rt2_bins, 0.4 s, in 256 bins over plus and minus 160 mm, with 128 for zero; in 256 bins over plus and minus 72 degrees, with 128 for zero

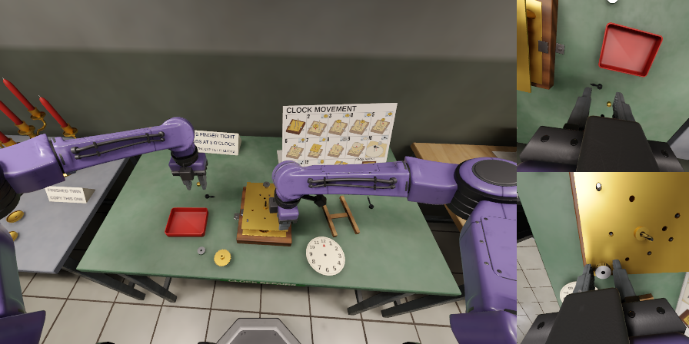R 434 -75 95, 0 0 -100, 100 8 0, 33. L 535 199 147, 0 0 -100, -3 100 0, 37. Base. Head 0 50. Camera 127 0 696, 64 0 -77, 0 -100 0

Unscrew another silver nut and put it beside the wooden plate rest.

0 128 128 128 128 128 38 166 128 128 128 128 128 128 153 128 128 128 128 128
